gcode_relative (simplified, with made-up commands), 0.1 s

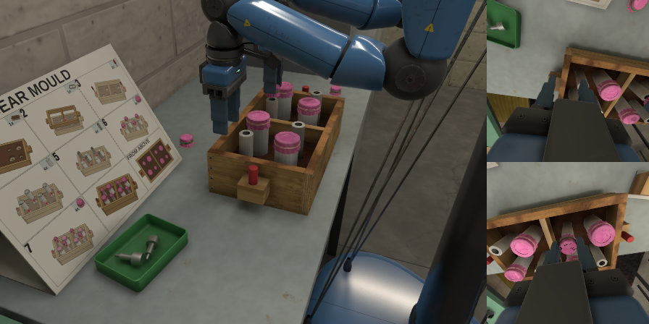R 397 -5 170, 0 0 -100, 1 -100 0, 34. L 421 217 176, 0 0 -100, 0 -100 0, 46. Base. Camera 128 869 555, 30 -77 -55, -93 -37 0

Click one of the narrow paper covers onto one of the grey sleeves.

T1 G91 G1 X0.3 Y0.1 Z-3.8 A0.2 B0.1 C0.0 S34.0
